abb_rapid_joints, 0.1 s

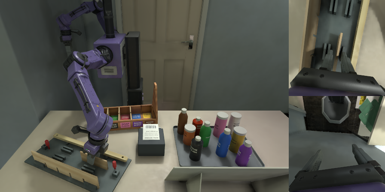R joints 158 4 61 101 3 -86 75, 338 51 294, 0 0 -100, -28 96 0, 94. L joints 151 71 -106 61 89 -95 60, -4 774 51, 28 -11 -95, -36 -93 0, 29. Torso joints 696. Base. Camera -242 1291 640, 4 -87 -49, -100 -4 -1
T_ROB_R: MoveAbsJ [158.1,4.3,60.9,101.2,2.9,-86.4,74.5], vmax, fine, tool0;
T_ROB_R: g_MoveTo 94.0;
T_ROB_L: MoveAbsJ [150.5,70.6,-106.0,60.6,89.3,-95.2,59.9], vmax, fine, tool0;
T_ROB_L: g_MoveTo 28.9;
Set_torso [696.2];
Set_base [0.0,0.0,0.0];

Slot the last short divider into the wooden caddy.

T_ROB_L: MoveAbsJ [150.6,70.6,-106.1,60.5,89.4,-95.4,60.0], vmax, fine, tool0;
T_ROB_L: g_MoveTo 0.0;
Set_base [0.1,0.0,0.0];
